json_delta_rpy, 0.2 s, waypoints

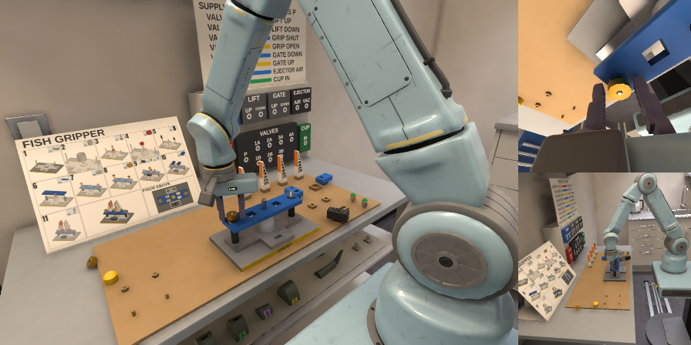R 449 109 105, -1 0 -100, -52 -85 1, 33. Base. Camera -29 343 410, 76 -53 -37, -59 -80 -6

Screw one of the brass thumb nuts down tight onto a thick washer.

{"arm": {"position": {"x": -7.9, "y": 1.7, "z": 0.0}, "rotation": {"roll": 0.0, "pitch": 0.0, "yaw": 29.5}}}
